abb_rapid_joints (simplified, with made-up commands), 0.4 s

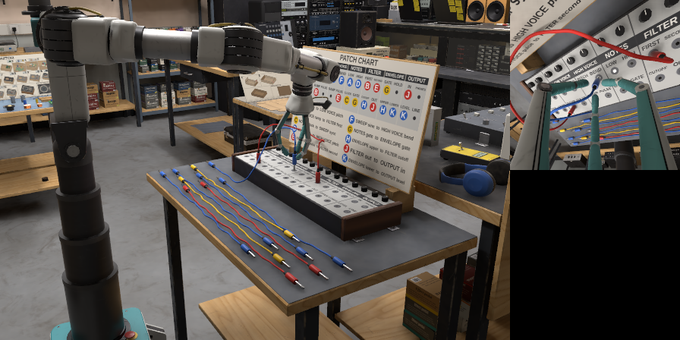R joints 87 26 -104 59 -74 69 -10, 655 -75 120, -1 21 -98, -78 -61 -12, 31, tips 0 -22 200, 19 11 200, -19 11 200. Torso joints 445. Base. Camera -19 -1448 607, 34 88 -34, 93 -37 -2
MoveAbsJ [86.7,26.5,-103.8,59.1,-73.7,69.4,-10.0], v10, fine, tool0;
g_MoveTo 31.0;
Set_thumb [0.0,-21.8,199.5];
Set_index [19.1,11.1,199.5];
Set_middle [-18.7,11.3,199.9];
Set_torso [444.8];
Set_base [0.0,0.0,0.0];

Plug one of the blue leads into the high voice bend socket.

MoveAbsJ [91.2,19.8,-108.7,57.8,-79.2,74.8,-2.4], v80, fine, tool0;
g_MoveTo 15.0;
Set_thumb [0.0,-14.2,197.5];
Set_index [9.8,5.8,196.5];
Set_middle [-8.4,4.9,196.9];
Set_base [0.0,0.1,0.0];
